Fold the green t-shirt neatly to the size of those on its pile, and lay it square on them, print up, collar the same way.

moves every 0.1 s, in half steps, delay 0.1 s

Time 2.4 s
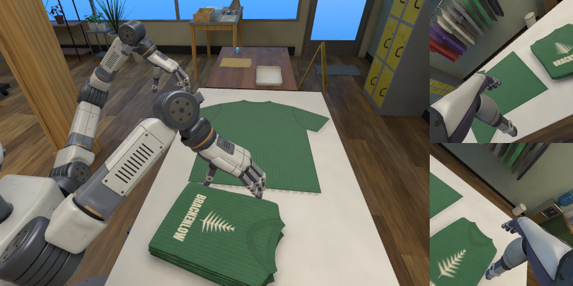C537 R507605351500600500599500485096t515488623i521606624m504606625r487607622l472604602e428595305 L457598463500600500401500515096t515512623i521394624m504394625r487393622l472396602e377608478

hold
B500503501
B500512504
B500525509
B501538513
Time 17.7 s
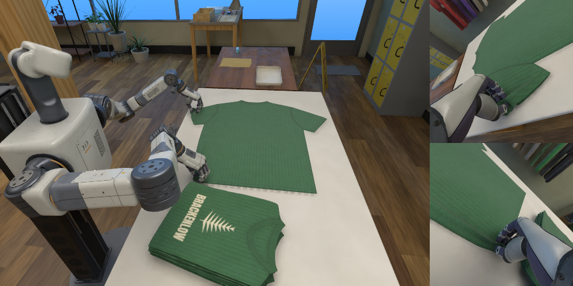C537 R478674430501600501600499494005t516540623i521558625m504561624r488557622l472560609e464604352 L468674557501600500400501498009t515465624i521441625m504440625r488439622l472437609e374666546

Rt501514494i500492497m500496499 L499510502t502486496i499506498m500503499r500506500l500506500
Lt503477491i499510496m500505497
Rt501512495 L500508500t502483493m500504498
R500508500t502521490i499487495m501494498 Lt502479490i500512496m500505498
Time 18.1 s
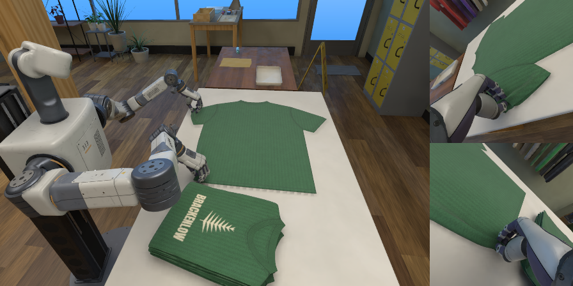C537 R478674430501600500600499494001t516543622i521558624m504560624r488556622l472558609e464604352 L468674557501600500400501498001t516458622i520443624m504442624r488444622l472442609e374666546

Rt503527485i499483493m501492497 Lt503474486i500514494m500507497
Rt504531482i499481492m501491497 L500508500t504469482i499518492m501509496r500501500l500501500
Rt504532481i499480491m500491496r500499500l500499500 Lt505468481i498519491m501509496
Ri498479491 Li499520491r500501500
Rt504532480m500490496r500498500l500499500 Lt506468481m500509496l501501500
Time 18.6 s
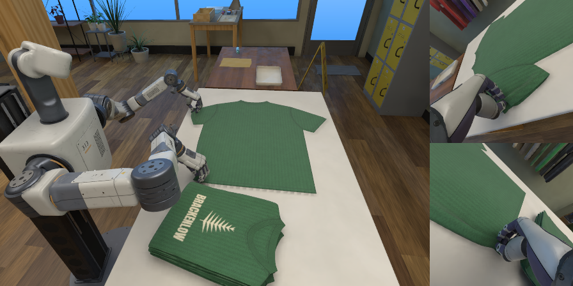C537 R478674430501600500600499494000t517544622i523558624m504559624r488556622l472557609e464604352 L468674557501600500400501498000t513457622i516442624m504443624r488446622l472444609e374666546

Rt503533480l500499500 L500510503r500501500
Ri492484493l500498500 Lt505468481i498521491m500509496
Rt506533480i492487494m500489496r500499500 Lr500501500l500501500
Rr500499500
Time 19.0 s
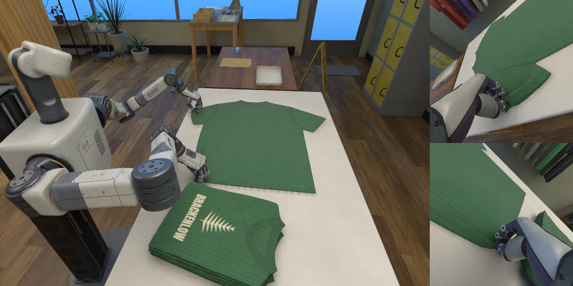C537 R478674430501600500600499494000t514545621i527551623m504559624r488554622l472556609e464604352 L468674557501600500400501498000t516455621i523443624m504445623r488446622l473444609e373666546

Ri494485493l500499500 L502510501i497522490m501509496r500501500l500501500
Ri495484492r500499500 Lt505468480
Ri498482491 Ll500501500
Rt511531481 Lr500501500
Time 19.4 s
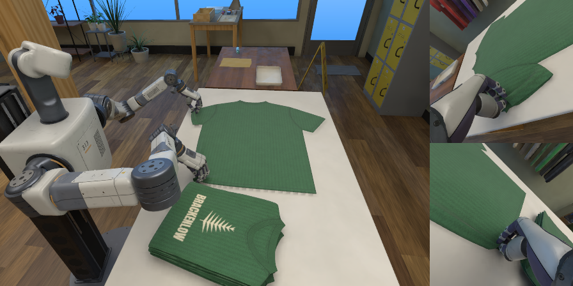C537 R478674430501600500600499494000t509547621i520554624m502560625r488553622l472555609e464604352 L468674557501600500400501498000t517455622i524443625m503446624r488447622l473446609e374666546

R500508500 Lm501509496
R497504500 L500504500i495521491
R497498500499500504500 L498498499
R496490499m502487495 L496492499500500503500t504467480
R494484501 L493486500500500503500i495522490r500501500l500501500
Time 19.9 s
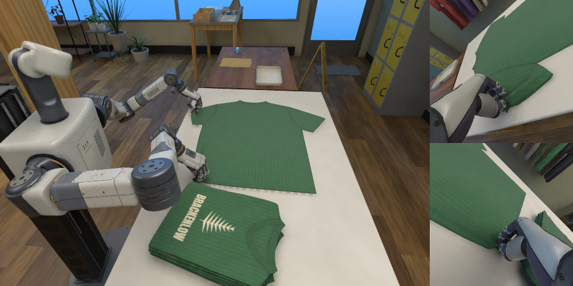C537 R478674430500600500600500494000t510547621i521554624m503560625r488553622l472555609e464604352 L468674557501600500400501498000t517455622i525443625m503446624r488448622l472446609e374665546

R492480501499500502500 L492482501m501509496
R490480500t510531481 L492480501499500502500
R489484502499502504500 L489482502i497524489
R487486501 L486484502
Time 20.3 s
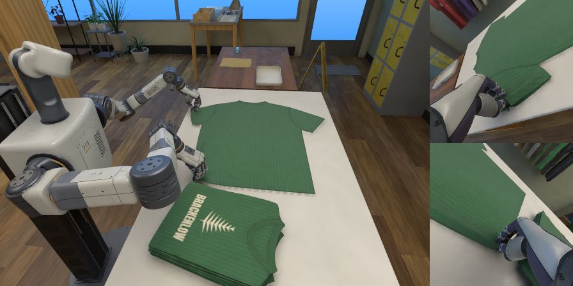C537 R477671430499600500600501494000t510547621i521554624m504560625r488553622l472555609e464602352 L466671557499600500400499498000t515454621i522442626m503446624r488449622l472447609e374664547

R483486503500500503500 L483486503
R480486503500500503500 L480486503t505468480
R478488504500500503500 L475486504
R475488504500500503500 L472488504
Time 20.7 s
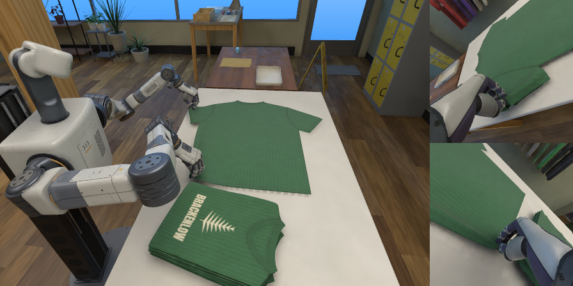C537 R473668431496600500600504493000t510547621i521554624m504560625r488553622l472555609e464600352 L463668558499600500400499498000t516454621i522442626m503446624r488449622l472447609e373664547

R471488506500500503500 L471490506
R468490506499500504500 L471490506
R468492506 L469490505
R468494504499500504500 L468490504
